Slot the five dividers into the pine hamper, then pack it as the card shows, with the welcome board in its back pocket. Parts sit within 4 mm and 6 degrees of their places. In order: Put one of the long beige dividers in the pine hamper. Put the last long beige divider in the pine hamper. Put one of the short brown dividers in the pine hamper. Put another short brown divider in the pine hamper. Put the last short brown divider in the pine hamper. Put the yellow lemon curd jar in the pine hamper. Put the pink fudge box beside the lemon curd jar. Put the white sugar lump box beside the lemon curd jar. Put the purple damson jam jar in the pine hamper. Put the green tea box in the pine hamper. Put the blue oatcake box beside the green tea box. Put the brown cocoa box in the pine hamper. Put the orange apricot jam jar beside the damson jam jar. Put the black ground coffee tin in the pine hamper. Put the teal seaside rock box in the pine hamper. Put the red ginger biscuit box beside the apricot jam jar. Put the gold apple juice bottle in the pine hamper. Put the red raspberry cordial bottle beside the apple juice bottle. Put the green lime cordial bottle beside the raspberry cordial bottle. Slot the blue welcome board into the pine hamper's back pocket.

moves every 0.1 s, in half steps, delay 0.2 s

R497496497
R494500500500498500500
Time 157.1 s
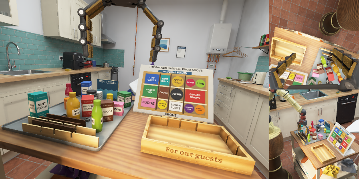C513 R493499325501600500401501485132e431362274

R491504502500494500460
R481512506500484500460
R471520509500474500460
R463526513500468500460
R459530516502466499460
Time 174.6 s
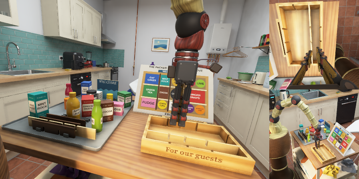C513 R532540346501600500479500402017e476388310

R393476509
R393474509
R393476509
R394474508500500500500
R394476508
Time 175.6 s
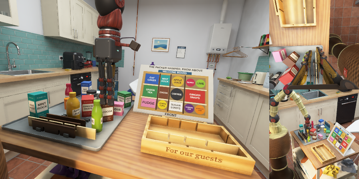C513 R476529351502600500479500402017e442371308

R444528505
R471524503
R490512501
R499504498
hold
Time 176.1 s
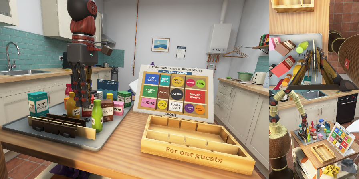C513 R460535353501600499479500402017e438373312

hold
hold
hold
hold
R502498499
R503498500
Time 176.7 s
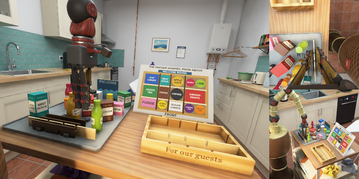C513 R460536353500600500479500402017e438373313

hold
hold
hold
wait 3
R500502497
R502510496
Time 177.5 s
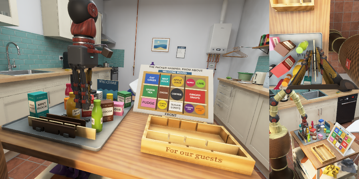C513 R461536353500600500479500402017e438373313

R502524496
R502538496502498499500
R500550497e526536543
R499556496e527542548
R500554497e526544543
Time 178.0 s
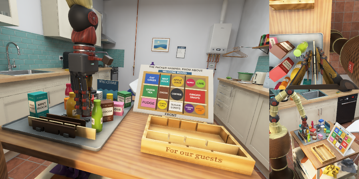C513 R461544353501600500480500402017e442378319

R499552496e524542540
R500542497e521538534
R499534498501500502483e516530528
R499522498e511522519
R500510497502500499500e505512512
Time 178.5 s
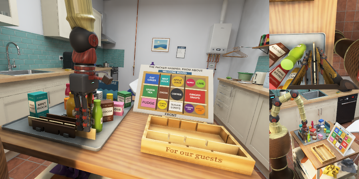C513 R461558353500600500480500402017e448388328

R500502497e501506507
Re501504504
hold
hold
hold
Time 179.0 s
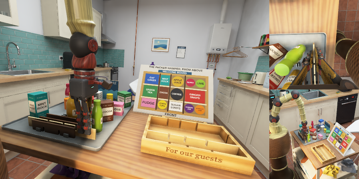C513 R461559353501600501480501402005e448390329

hold
hold
hold
R499488498
R499476498
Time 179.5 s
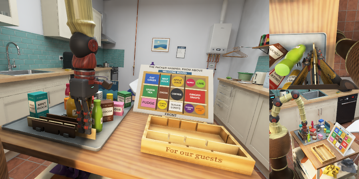C513 R461559353501600501480501402004e448390329

R499450498
R499424498
R499402498498502501500
R502392499498504501500
R506392500498508501500
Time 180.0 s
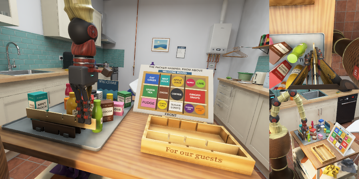C513 R461545353501600501480501402004e443378319

R510402502498514501500
R517426504498524501500
R524450503498532501500
R528470505498536501500
R529480507500538500500
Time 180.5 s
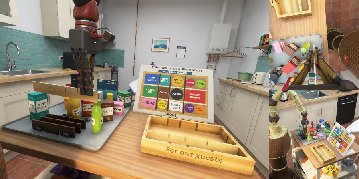C513 R464523354501600501463501407004e435366304

R531486505500540500500
R528490502500540500500
R525492502500538500500
R527494504502538499500
R528494505502538499500
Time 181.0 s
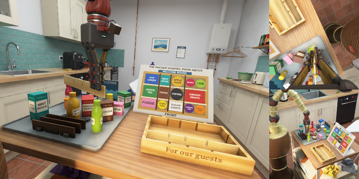C513 R472520355500600500433500426004e438366304

R528494505500538500500
R528494505499538498500
R527496504499538498500
R527494504502538499500
R527492504502538499500
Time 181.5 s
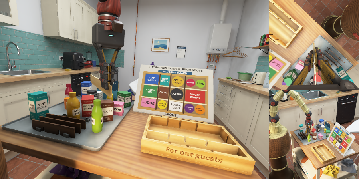C513 R480519357501600500411500454004e442368306

R527494504500538500500
R528494505500538500500
R528494505500538500500
R527494504502538499500
R525496505502538499500
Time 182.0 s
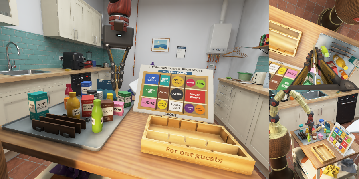C513 R488518359500600500401500488004e445369307

R525496505500538500500
R525494505500538500500
R528496505502538499500
R527498504502538499500
R527496504500538500500
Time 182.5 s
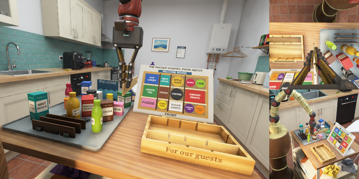C513 R495518361500600500403500524004e449371308

R525494505500538500500
R525496505502538499500
R525498505502538499500
R525500505502538499500
R525504505499538498500
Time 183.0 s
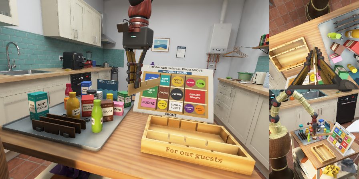C513 R503518362500600500418500557004e454373310

R527512504499538498500
R528518505502538499500
R524524503502538499500
R524524503502538499500
R524524503502538499500
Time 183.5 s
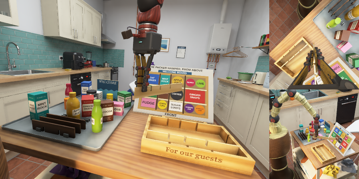C513 R511523364500600500443500582004e459378313

R526524506502538499500
R525526505500538500500
R528524505502538499500
R527524504500538497500
R524524503500538497500
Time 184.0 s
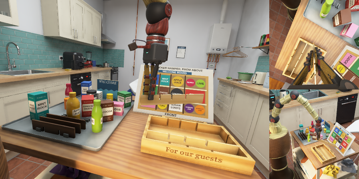C513 R518530366500600500475500597004e467384317

R524526503502538499500
R525528505502538499500
R525532505500536500500
R521534503500530500500
R514534501502522499500
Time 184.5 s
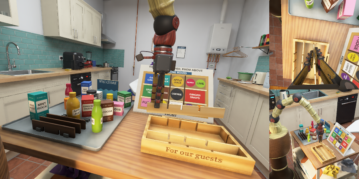C513 R526539368500600500510500599004e473392321

R504524499500512497500
R500512500
hold
hold
R497496497500502500500
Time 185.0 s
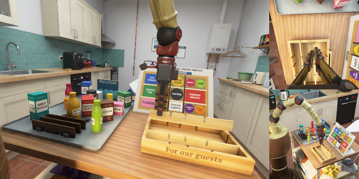C513 R528545368501600500521500598004e477396323

hold
hold
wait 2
R496496498
hold
R496496498
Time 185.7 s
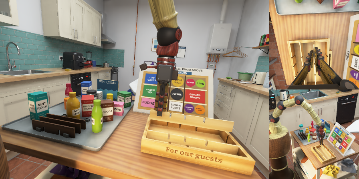C513 R528545368500600500521500598004e477396323

hold
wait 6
R497502500502500499500
R497506500
R497508497
R499506498
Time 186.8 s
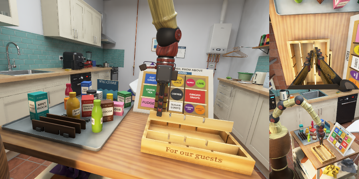C513 R528546368501600500521499598004e477397323

R499508498
R497506500
R497504500
hold
R498498501502500499500
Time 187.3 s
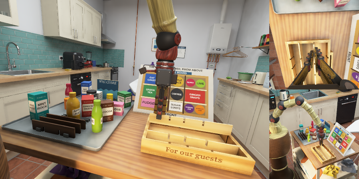C513 R528549369501600500521499598004e478399324

R498498504
R500500506
R498498504
R500498503
R498500501
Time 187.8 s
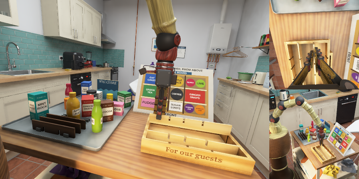C513 R528549369501600500521500598004e478399324

R497500497
R496502495
R498506494
R498506494
hold
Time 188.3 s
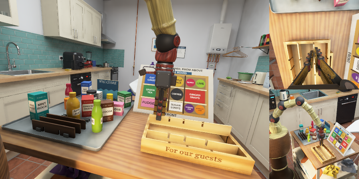C513 R528551369501600501521499598004e478400324

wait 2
R497498497
R497502497
R497506497
R497510497498498501500
R497508497
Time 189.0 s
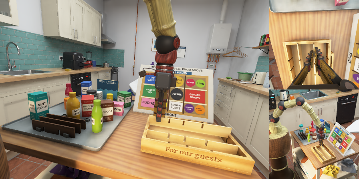C513 R528552369501600501522498598004e479401325

R497508497
R497506497
R497506497
R496508495
R495508497
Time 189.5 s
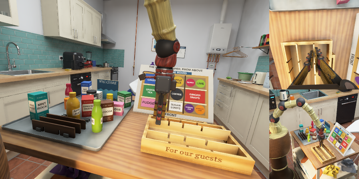C513 R528555369500600501521499598004e480403326

R496508495
R497508497
R497506497498500501514
hold
hold
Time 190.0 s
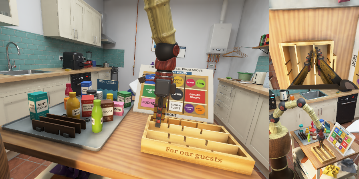C513 R528558369500600501521499598004e481405326

hold
hold
R497496500
hold
hold
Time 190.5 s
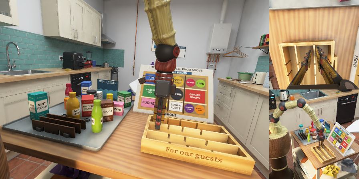C513 R528558369500600500521500598020e481405326

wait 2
R499488498
R496476498
R490456498
R480438498
R456432498
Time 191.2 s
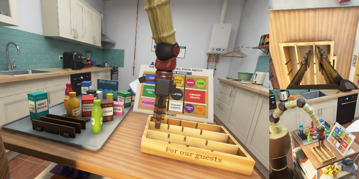C513 R527555369500600500521500598020e479402325

R429438497500500500494
R409450498
R399456499
R395460497
R395458497500500500500
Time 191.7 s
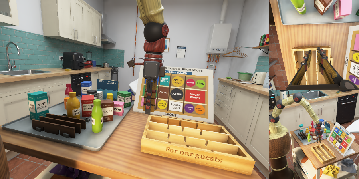C513 R511541368501600501521499598020e465387321

R395458497
R394460495
R394464495
R394470498
R392482499
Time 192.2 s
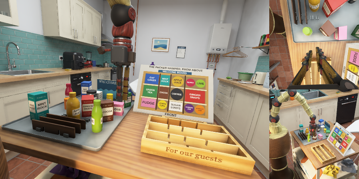C513 R484530367502600501521499598014e446375316

R391494498
R398514497
R408530497498498501500
R428544498
R449546499e492524543
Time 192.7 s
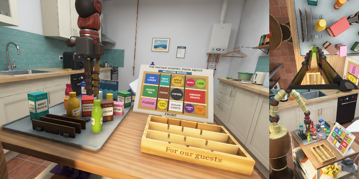C513 R456530367502600501521499598014e433373316

R475534498e501520536
R493518498e504514520
Re503510510
hold
hold
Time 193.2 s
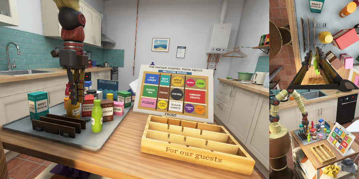C513 R447539367502600500520500598014e431376322

R499498498
hold
hold
R503498497
R504498499
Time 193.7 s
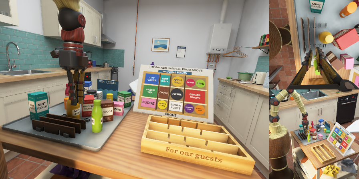C513 R446539367501600500520500598014e431376322

hold
hold
R500498497
hold
hold
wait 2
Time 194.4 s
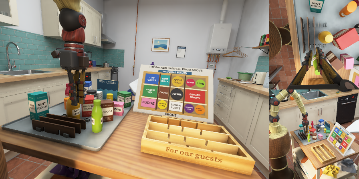C513 R447539367501600500520500598014e432377323

hold
R500502500501502502500
R501510502
R501528502
R500544500
R499556498
R500558500
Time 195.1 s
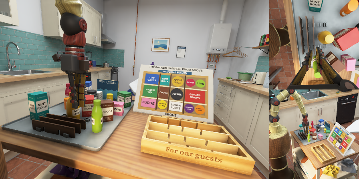C513 R447545368501600500521500598014e433381327

R500552497
R500540497503500500486
R500526497
R500514497
R502504499
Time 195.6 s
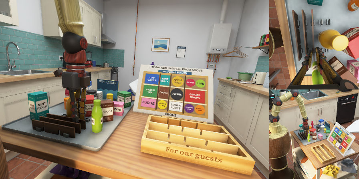C513 R447558368500600501521499598014e436390336

hold
hold
hold
hold
R500488497
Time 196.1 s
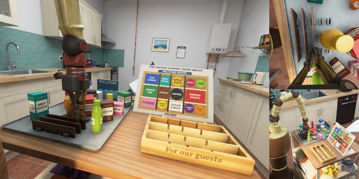C513 R447559368500600501521499598004e437391336

R500474497
R500448497
R500424497
R502402499
R506392498498498501500
